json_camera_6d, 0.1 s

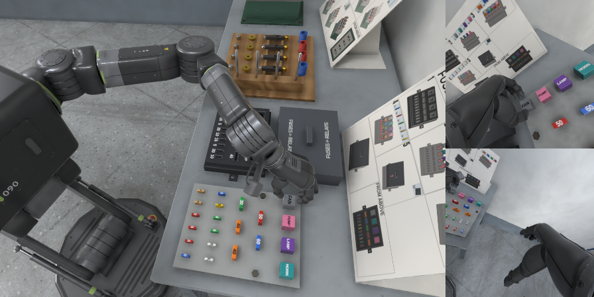R -262 186 298, 6 59 81, 90 32 -30, 96, tips 15 -12 123, 21 106 124, 4 106 125, -13 107 122, -28 104 102. L 161 111 657, 5 59 80, -98 -12 14, 31, tips 16 -25 124, 23 -70 125, 6 -71 125, -10 -40 65, -21 -39 59. Base. Camera 655, -6 -59 -81
{"right": {"position": [-0.262, 0.186, 0.298], "rotation": [0.430, -0.744, 0.510, 0.901, 0.317, -0.297], "gripper": 0.096, "thumb": [0.015, -0.012, 0.123], "index": [0.021, 0.106, 0.124], "middle": [0.004, 0.106, 0.125], "ring": [-0.013, 0.107, 0.122], "little": [-0.028, 0.104, 0.102]}, "left": {"position": [0.161, 0.111, 0.657], "rotation": [-0.181, 0.798, -0.575, -0.982, -0.118, 0.144], "gripper": 0.031, "thumb": [0.016, -0.025, 0.124], "index": [0.023, -0.070, 0.125], "middle": [0.006, -0.071, 0.125], "ring": [-0.010, -0.040, 0.065], "little": [-0.021, -0.039, 0.059]}, "base": [0.000, 0.000, 0.000]}

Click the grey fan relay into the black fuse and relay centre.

{"right": {"position": [-0.262, 0.186, 0.298], "rotation": [0.430, -0.745, 0.510, 0.901, 0.316, -0.298], "gripper": 0.096, "thumb": [0.015, -0.012, 0.123], "index": [0.021, 0.106, 0.124], "middle": [0.004, 0.106, 0.125], "ring": [-0.013, 0.107, 0.122], "little": [-0.028, 0.104, 0.102]}, "left": {"position": [0.161, 0.113, 0.659], "rotation": [-0.180, 0.798, -0.575, -0.982, -0.116, 0.147], "gripper": 0.038, "thumb": [0.015, -0.020, 0.124], "index": [0.024, -0.073, 0.125], "middle": [0.007, -0.073, 0.125], "ring": [-0.010, -0.040, 0.066], "little": [-0.021, -0.039, 0.060]}, "base": [0.000, 0.000, 0.000]}
